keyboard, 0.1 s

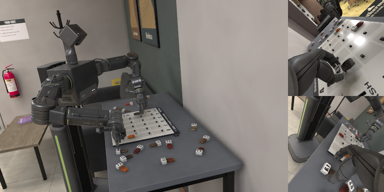R -193 566 1004, 0 100 0, -9 0 100, 53, tips 13 6 105, 20 72 106, 6 71 105, -8 34 56, -18 33 50. L -84 565 1395, 0 100 0, -18 0 98, 22, tips 12 -19 104, 21 -54 105, 5 -54 106, -9 -36 47, -19 -35 42. Base. Camera 602, -4 31 95, 99 11 0

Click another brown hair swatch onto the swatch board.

R> a1 x1 L> x15
